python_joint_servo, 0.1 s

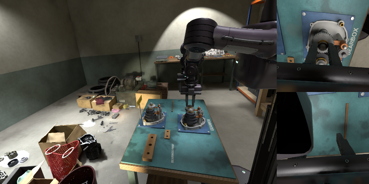R joints 116 46 -121 126 -70 7 76, 383 -179 146, 0 0 -100, 100 1 0, 60. L joints 104 9 -111 109 -68 7 100, 364 -18 116, 0 0 -100, -100 0 0, 23. Torso joints 761. Base. Camera 439 776 508, 27 -90 -35, -96 -25 -10
right.servo_j([2.022, 0.806, -2.109, 2.198, -1.224, 0.126, 1.325])
right.gripper.move(0.060)
left.servo_j([1.819, 0.149, -1.929, 1.911, -1.190, 0.124, 1.742])
left.gripper.move(0.023)
torso.move(0.761)
base.move(0.000, 0.000, 0.000)

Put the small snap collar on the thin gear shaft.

left.servo_j([1.819, 0.150, -1.930, 1.910, -1.189, 0.123, 1.741])
left.gripper.move(0.036)
